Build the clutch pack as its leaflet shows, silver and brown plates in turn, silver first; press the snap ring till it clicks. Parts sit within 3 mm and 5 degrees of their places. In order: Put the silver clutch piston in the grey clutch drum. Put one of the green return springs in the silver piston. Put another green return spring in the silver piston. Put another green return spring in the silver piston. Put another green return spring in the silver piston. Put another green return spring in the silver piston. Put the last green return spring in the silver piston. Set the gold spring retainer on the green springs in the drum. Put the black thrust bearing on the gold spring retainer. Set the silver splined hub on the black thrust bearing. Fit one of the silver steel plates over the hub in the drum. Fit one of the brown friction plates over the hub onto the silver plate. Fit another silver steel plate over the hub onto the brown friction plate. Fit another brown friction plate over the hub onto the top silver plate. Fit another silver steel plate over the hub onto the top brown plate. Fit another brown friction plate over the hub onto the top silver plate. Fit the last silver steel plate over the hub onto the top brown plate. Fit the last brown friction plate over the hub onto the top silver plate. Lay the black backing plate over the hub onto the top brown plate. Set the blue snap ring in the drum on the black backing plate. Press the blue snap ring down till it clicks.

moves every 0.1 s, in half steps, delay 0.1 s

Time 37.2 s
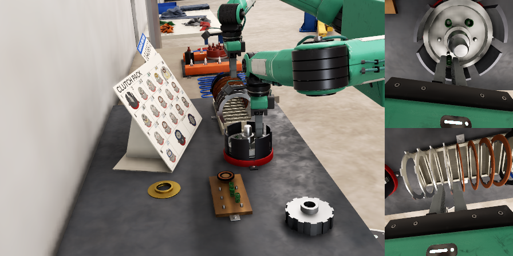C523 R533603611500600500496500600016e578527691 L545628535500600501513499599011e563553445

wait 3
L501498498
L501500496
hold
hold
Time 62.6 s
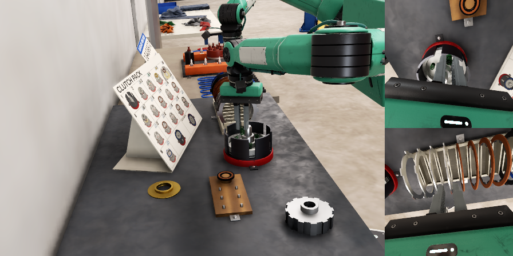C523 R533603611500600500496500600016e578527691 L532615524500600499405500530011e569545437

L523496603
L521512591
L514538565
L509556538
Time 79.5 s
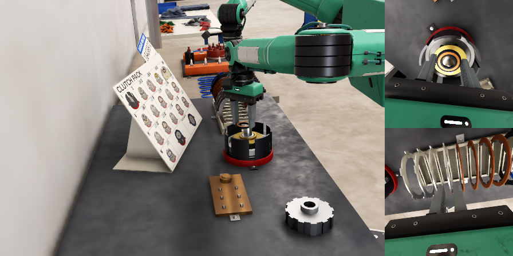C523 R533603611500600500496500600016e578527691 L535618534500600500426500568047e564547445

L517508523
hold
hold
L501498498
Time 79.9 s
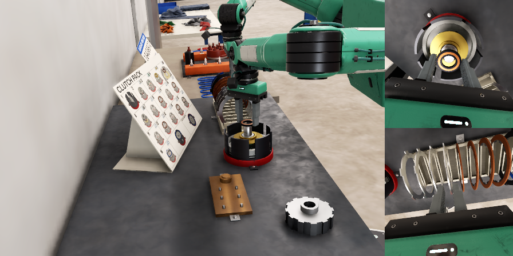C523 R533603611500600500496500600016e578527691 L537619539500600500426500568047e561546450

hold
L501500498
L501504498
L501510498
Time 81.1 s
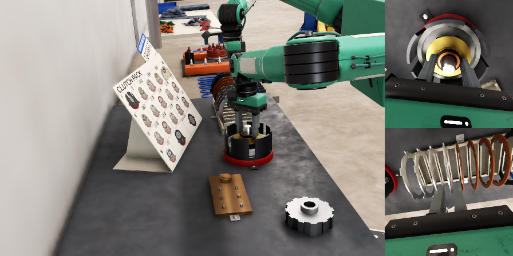C523 R533603611500600500496500600016e578527691 L537629539500600500426500568047e560552451

L503498499500500500511
hold
hold
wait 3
L501474498
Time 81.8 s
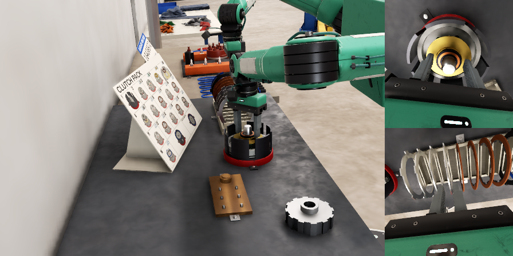C523 R533603611500600500496500600016e578527691 L537629539500600500426500568058e560552451

L502452494
L508446473
L517456449500502500500
L522474420500504500500
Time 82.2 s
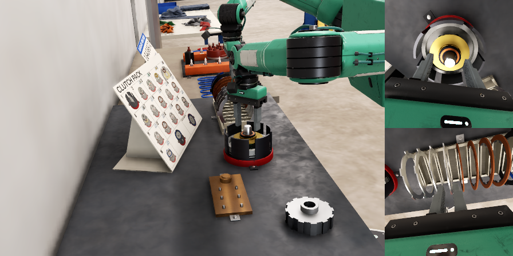C523 R533603611500600500496500600016e578527691 L537621537500600500426500568058e562548448

L527494401500504500500e557496417
L530506394500504500500e568500410
L529510395500504500500
L530514398
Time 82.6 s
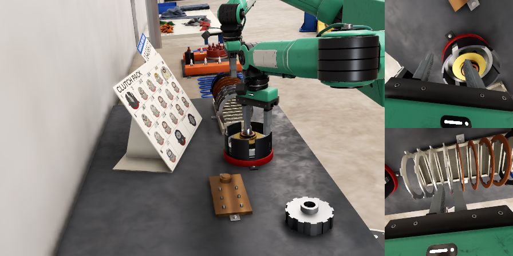C523 R533603611500600500496500600016e578527691 L542619518500600500428500570058e574546431

L530514398500504500500
L528514397
L528514397498504499500e585512438
L528512397498504499500e590510444
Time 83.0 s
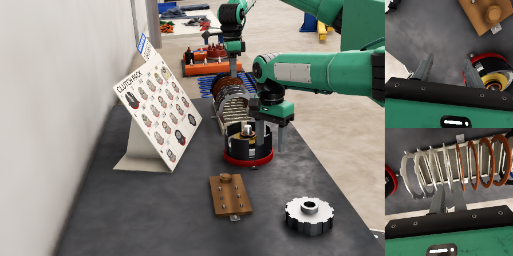C523 R533602611500600500496500600016e578527691 L548622496500600501430499572058e592551414

L530512398500504500500e597516447
L530514398500504500500e599520454
L528514397
L527512399498504499500
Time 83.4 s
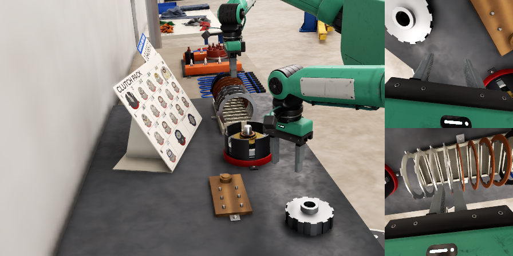C523 R533602611500600500496500600016e578527691 L554625474500600501433499574058e613554403

L526512403498504499500
L522510420
L517506444499502502500
L508502473
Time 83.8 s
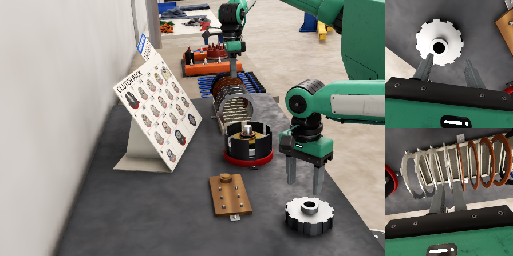C523 R533602611500600500496500600016e578527691 L559628454500600500434500575058e632558398

hold
L502498501498500499500
hold
L502500501
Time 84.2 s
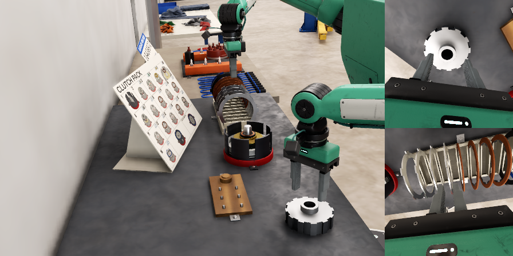C523 R533602611500600500496500600016e578527691 L560628451500600500435500576058e636559397

L503510499
L505524498
L505532498
L503534497
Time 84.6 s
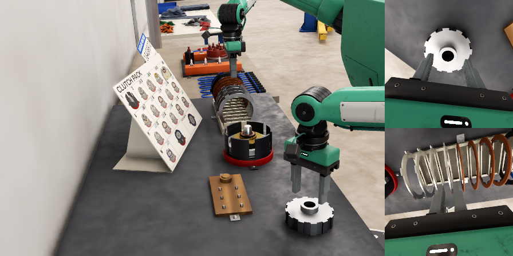C523 R533602611500600500496500600016e578527690 L561631450500600500435500576058e636560397

L503528499
L502518501e490496503
L501506503500500500500
L502500501
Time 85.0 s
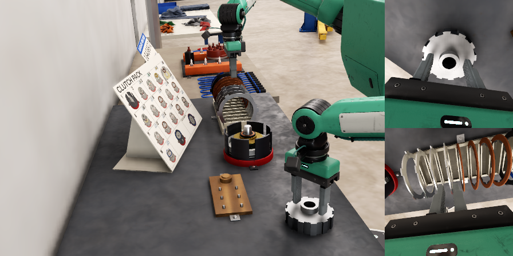C523 R533602611500600500496500600016e578527691 L561637450500600500435500576058e635560397

hold
L502498501500500500468
hold
hold
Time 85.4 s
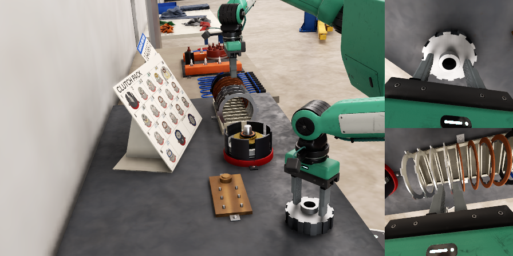C523 R533602611500600500496500600016e578527690 L561637450500600500435500576056e635560397

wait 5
L501498503
hold
hold
L501476503
L502452507
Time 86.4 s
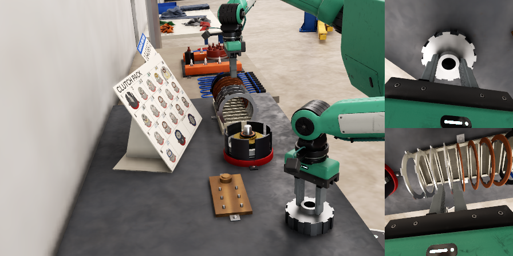C523 R533602611500600500496500600016e578527690 L561637450500600500435500576040e635560397

L496432522
L491424541500498500500
L484438571
L477458594500496500500e411470522
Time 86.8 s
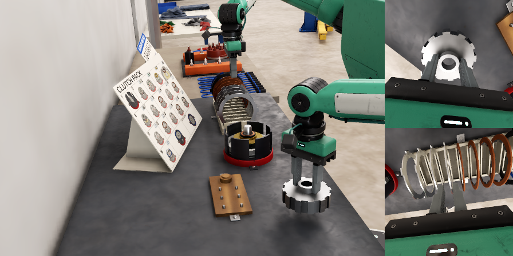C523 R533602610500600500496500600016e578527691 L559624456500600500434500575040e633558397

L475472606500496500500
L472470607499496502500
L476472609500496500500
L477472607500496500500e394470554
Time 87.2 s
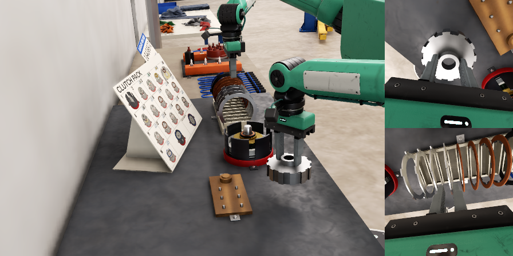C523 R533603611500600500496500600016e578527690 L553619477500600499432500573040e613552403

L475472606500496500500e398468560
L473470605499496502500e402472568
L474470608502496501500e405480575
L475472606502496501500e413478578
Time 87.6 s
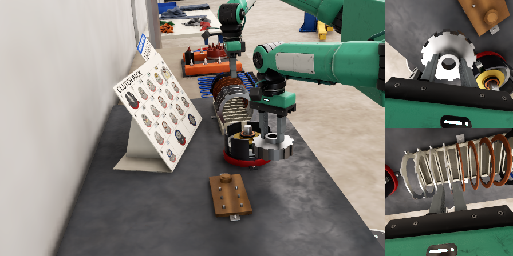C523 R533602611500600500496500600016e578527691 L547614500500600499430501571040e591546415

L475474606500496500500e417478584
L475478606499496502500e424478589
L475482606501496503500
L474490602502496501500
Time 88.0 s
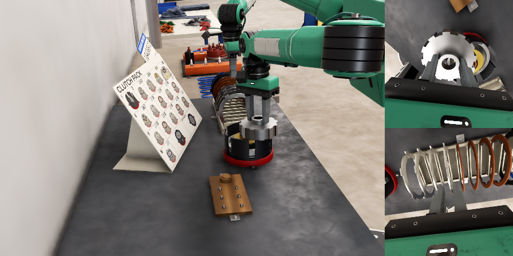C523 R533603611500600500496500600016e578527691 L542610522500600499428501569040e573542433

L481500585500496500500
L485510563
L492516531502498501500
L499516508
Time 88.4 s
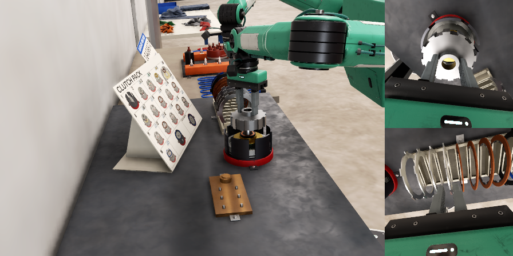C523 R533603611500600500496500600016e578527691 L537611539500600499426501567040e562541449

L503508497
hold
hold
hold
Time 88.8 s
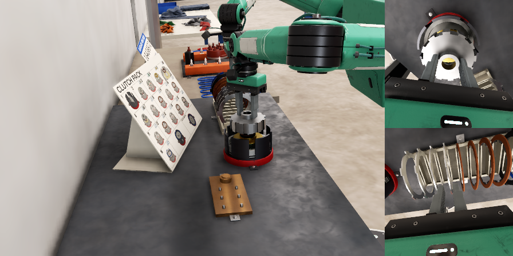C523 R533602611500600500496500600016e578527691 L537614539500600500426500567040e561543450

hold
hold
L503494497
L503496497
L503496497
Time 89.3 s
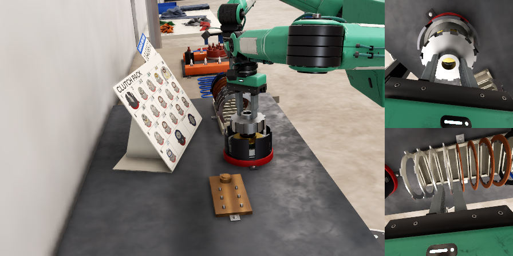C523 R533603611500600500496500600016e578527691 L537614539500600500426500567040e561543450

hold
hold
R503506499 L501502498
R501514498 L501510498
R501526498 L501520496
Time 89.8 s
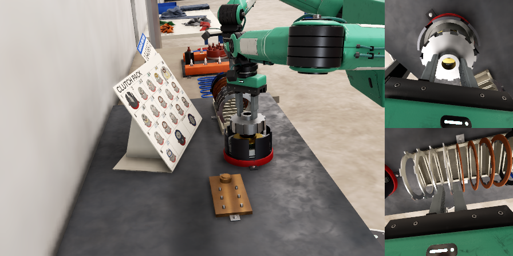C523 R533604611500600500496500600016e578527691 L537615539500600500426500567040e561544450

R500532500 L501526496e497510503
R502534501 L501530496
R503528499 L503528499
R503520499 L504526500
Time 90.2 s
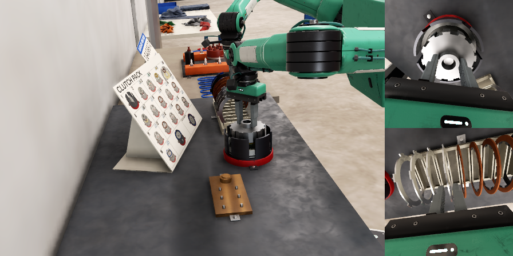C523 R533610611500600500496500600016e576530690 L537621538501600500426500567040e561546450

R503512499 L503522499
R503506499 L503512499
hold
hold
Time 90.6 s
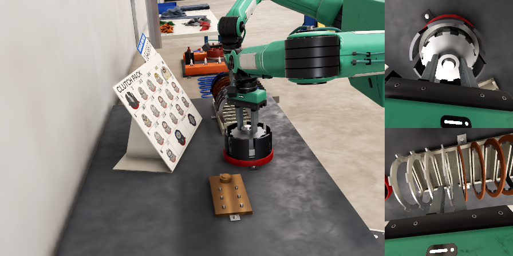C523 R533613611500600500496500600016e575532690 L537625539500600500426500567040e560549450

hold
hold
hold
R501496496
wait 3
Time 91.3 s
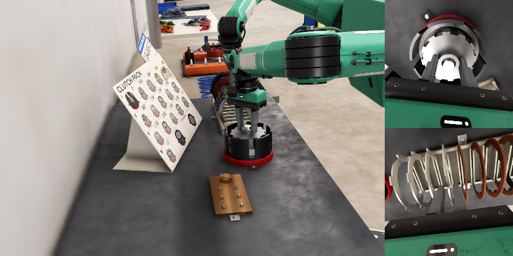C523 R533613611500600500496500600016e575532690 L537625539500600500426500567040e560549450

R503498499500500500484 L503500499501500498512
hold
L503500499500500500500
hold
hold
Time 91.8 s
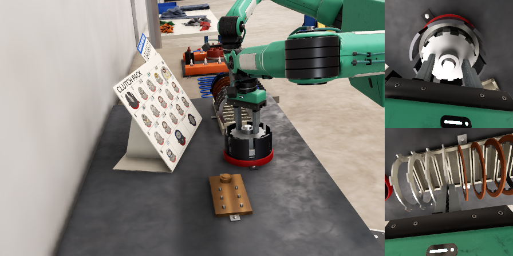C523 R533613611500600500496500600003e575532690 L537626539501600500426501567052e560549450

hold
R503486499 L501476498
R503472499e503484497 L502452501
R503446499 L502434507506498500500
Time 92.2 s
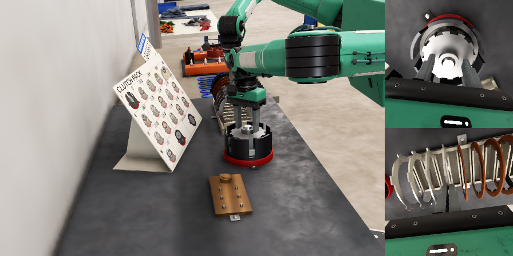C523 R532611611500600500496500600003e575531690 L537623539501600500426501567052e560549450

R503424499 L503430514515496499525
R503406499 L503436525524492498500
R503398499e520462499 L502450535531490497500
R501398496499500502500e517460494 L502458539536490496500
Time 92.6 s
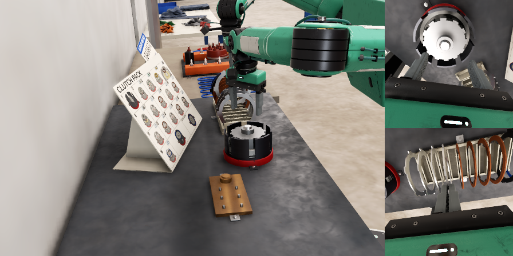C523 R533595611500600500496500600003e579526691 L537609543501599513423493563077e563544447

R501406492497500503500e515468495 L500458539537488497500
R505428482490500503500e512484502 L500456539537488497500
R508454473481502504500e510500508 L500456539537488497500
R508482462474504507500e510514514 L500456540537488497500
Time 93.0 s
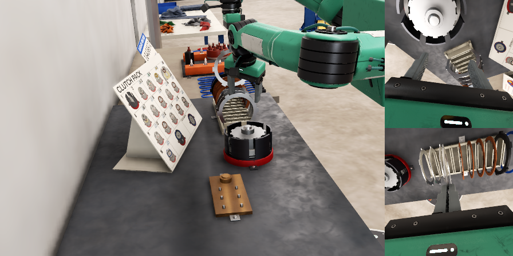C523 R533578608499600495496505600003e583519691 L537601551501592538418479553077e565548442

R511500455469504510500e509524521 L500456539536488496500
R513508449466504511500e509530522 L500454539535490498500
R513508449464506510500e509532522 L501456537535490498500
R511508449464506510500e507534520 L502464529529492498500
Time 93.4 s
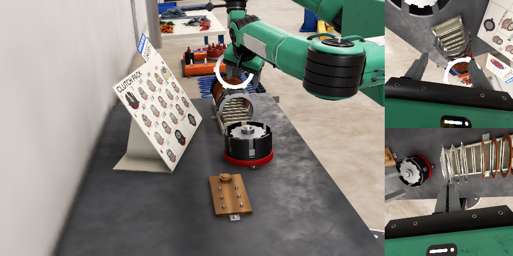C523 R535578599492596472498528596003e585523695 L536592560499580561414469539077e567552438

R511508449464504510500e507534520 L501472520522494500500
R510508450464504510500e506534517 L501486509511496500500
R510508450464504510500 L501494503504498500500
R512506451464504510500
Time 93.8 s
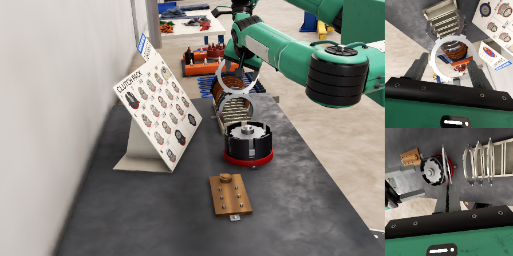C523 R537580588484585449498551586003e587530699 L536587563497571570412465532077e568556437

R511506453466504511500
R510504461471504508500 L503498499
R508502473479502505500
R506498485
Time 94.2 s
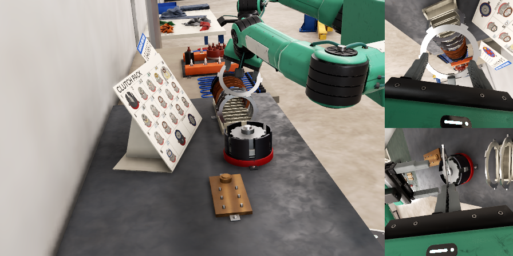C523 R538582580478570432497569573003e588536702 L536587563497571570412465531077e568556437

R505498493497500501500
R503498497
hold
L502500501
L503506508
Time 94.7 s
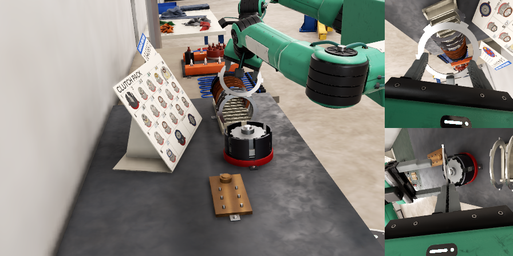C523 R539582578478569431496570571003e588537702 L536587563497571570412465531077e568556437

L504512517502500501500
L503520525
L502524529
L502522522
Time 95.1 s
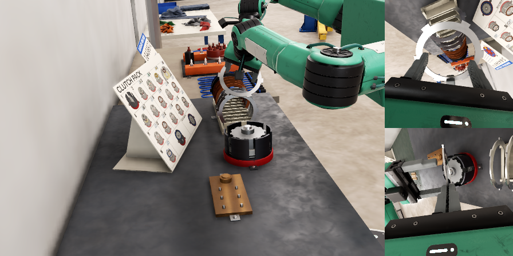C523 R539582579478569431496570571003e588537702 L536590567497571571412464531077e566557439

L503514516502500501516
Le497502503
L502500501
R503496497497500501500
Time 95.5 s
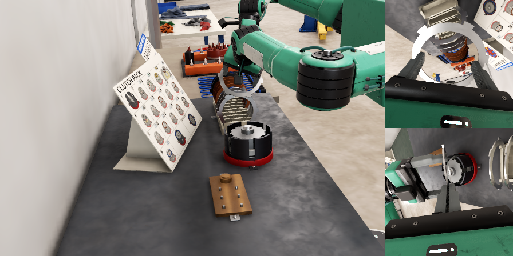C523 R539582579478569431497570571003e588537702 L536593571497570571412464531090e565559442

hold
R503496499
hold
hold
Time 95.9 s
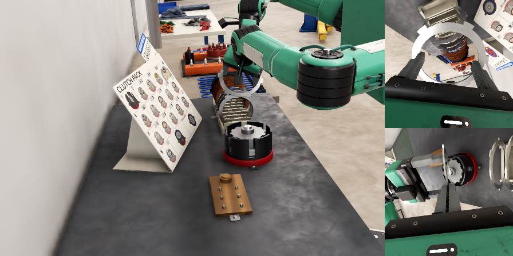C523 R539582579477568431496571571003e588536702 L536593571497570571412464531090e565558442

R503498497500500500513
hold
hold
R503498499
R505490508 L503500493496500500500
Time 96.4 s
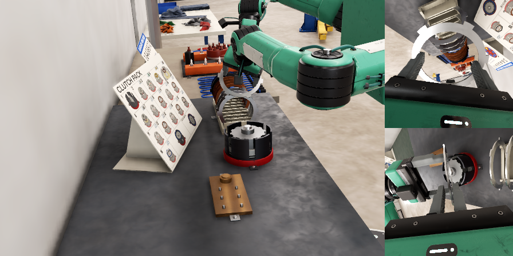C523 R539582579477568431496570571016e588536702 L536593571497570571412464531090e564558442

R512474526 L504506484491502501500
R512476541507500498500 L505516474482506502500
R507494550517498496500 L505526463473510503500
R498518551526496493500 L504532456469510503500
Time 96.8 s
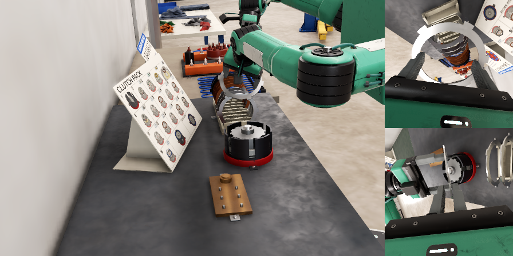C523 R540579584478570432497569572016e592537706 L536595568498575566413466535090e564557442

R492534550531496490500 L503534452467510502500
R488540549534496489500e484482485 L504534450465512502500
R490542550536496490500 L503532452464512504500
R490540550535494492500 L503532452466510504500
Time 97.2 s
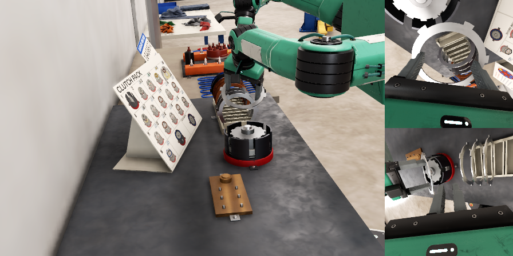C523 R538585595484583447498553585016e593536705 L536603558501588547417475549090e564552443

R492540550535494492500 L503530452466510504500
R492540550536496490500 L504530450466512504500e493474519
R490540550536496490500 L504530450464512504500
R490538550535496492500e471482474 L504530455467510502500
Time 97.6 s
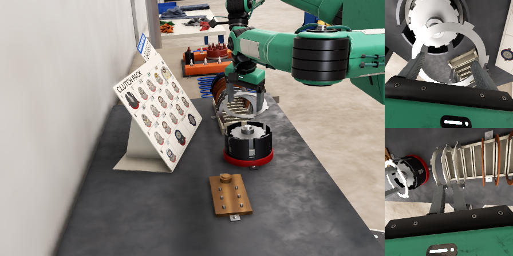C523 R536594606492595470498530595016e589533702 L537610548501597524422486561090e563547446

R489538551535496492500e471482474 L502530460471508502500
R492532544531496492500 L503534469480506503500
R494524534524498494500 L504538478487504501500
R499512521514498497500 L504536489
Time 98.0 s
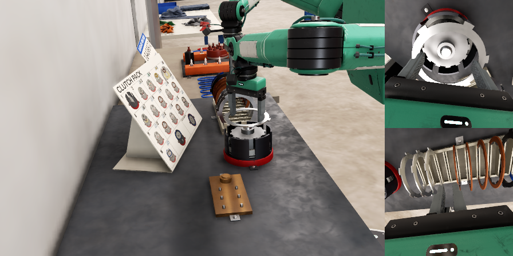C523 R533602616498600493496507600016e584530698 L537617540500600503426498567090e561545450

R501504509507498498500 L502526494497502501500
L503516499
hold
L503500499
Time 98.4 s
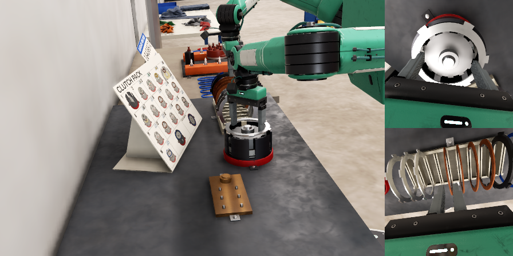C523 R532604619500600500495500600016e582530696 L537624539500600500427500568090e560547451

hold
hold
Re499510497
R503506497 L503500499
R501514498 L503504499498498499500
